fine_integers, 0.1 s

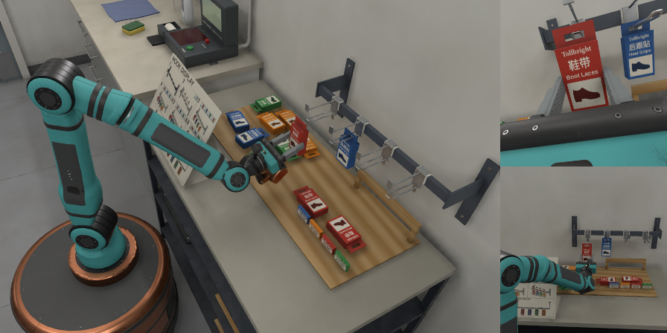R 609 -435 188, 93 -25 28, -26 -97 0, 56. Base. Camera -208 -1056 1031, 51 51 -69, 72 -69 3
60893,-43537,18802,17554,-2353,23376,5572,0,0,0

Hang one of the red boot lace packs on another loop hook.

61133,-43620,18981,17557,-2354,23378,4726,9,-8,0
